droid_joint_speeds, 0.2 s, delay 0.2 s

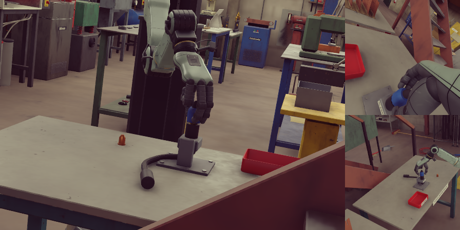R joints -32 46 78 7 -87 -10, 684 429 143, -1 0 -100, 72 69 0, 43, tips 19 25 148, 31 87 150, 8 88 150, -13 48 79. Torso joints 559. Camera 2093 900 458, -91 -35 -21, -38 92 13

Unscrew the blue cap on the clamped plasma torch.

[-0.29, 0.09, -0.20, -1.04, -0.23, 1.51, 0.62, 0.000, 0.000, 0.000, 0.000, 0.000, 0.000, 0.000, 0.000, 0.000, 0.000, 0.000, 0.000, 0.000]
